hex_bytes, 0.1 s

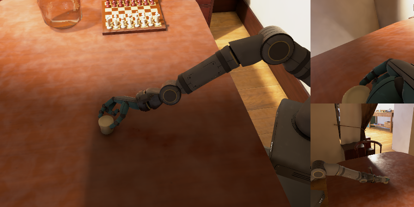R -145 708 586, -63 48 -61, -70 0 72, 30, tips 13 10 104, 13 67 105, 5 37 57. Camera 752, 1 73 68, 100 -1 0

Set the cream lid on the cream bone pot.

7FB80C804800800800D07800800800800800800800800800
